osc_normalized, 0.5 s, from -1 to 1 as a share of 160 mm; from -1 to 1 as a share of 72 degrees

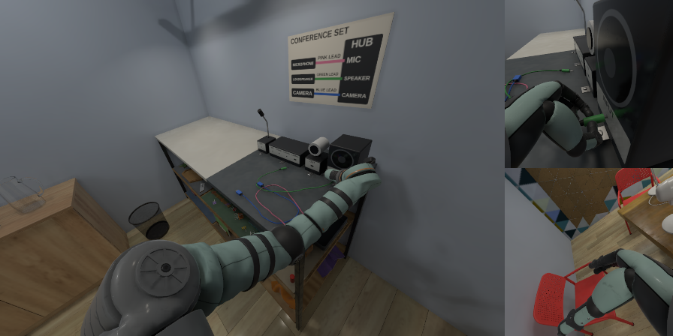R 148 -402 454, 91 -30 -29, -39 -83 -39, 81, tips 13 -10 103, 18 89 104, 3 90 105. L 713 292 36, 63 9 -77, 13 -99 -1, 2, tips 14 -27 90, 16 -45 92, 5 -38 53. Base. Head 49 27. Camera 158 69 502, 48 67 -56, 74 -65 -15

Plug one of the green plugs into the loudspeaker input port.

[0.003, 0.000, -0.001, 0.000, 0.000, 0.000, -1.00, 0.000, 0.000, 0.000, 0.000, 0.000, 0.000, 0.000, 0.000, 0.000, 0.065, 0.001, -0.001, 0.001, 0.000, 0.016, 1.00, 0.000, 0.000, 0.000, 0.000, 0.000, 0.000, 0.000, 0.000, 0.000, 0.000, 0.000, 0.000, 0.000, 0.000]
